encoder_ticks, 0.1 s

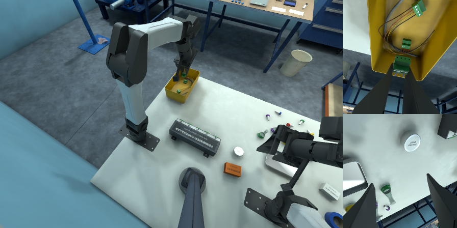R joints 13 -39 138 56 70 12, 206 -198 105, 32 43 -85, -17 90 39, 75. L joints 6 8 97 52 89 8, 421 251 123, 39 -5 -92, -2 100 -7, 19. Camera -100 34 631, 46 26 -85, 49 -87 0
2196,1602,3617,2683,2843,2181,75,2122,2136,3147,2645,3066,2143,19

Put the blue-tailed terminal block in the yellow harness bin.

2196,1602,3617,2683,2843,2181,75,2122,2155,3153,2631,3068,2143,9
